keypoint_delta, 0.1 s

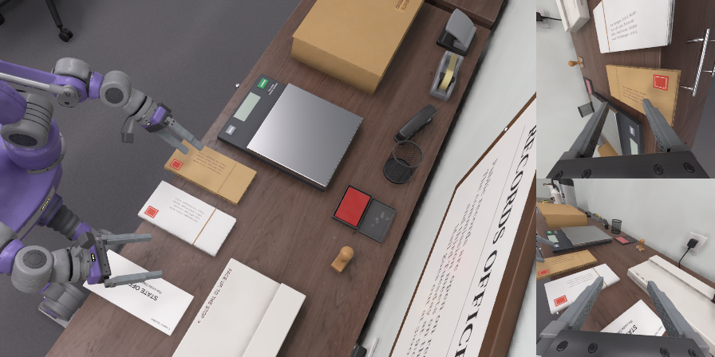R -146 1124 415, 87 40 29, 34 -7 -94, 80. L -84 1200 741, 74 62 -25, -56 78 29, 62. Camera 1274, 8 87 48, 100 -10 0

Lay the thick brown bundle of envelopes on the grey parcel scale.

R500500500 L463518514505498506504497507
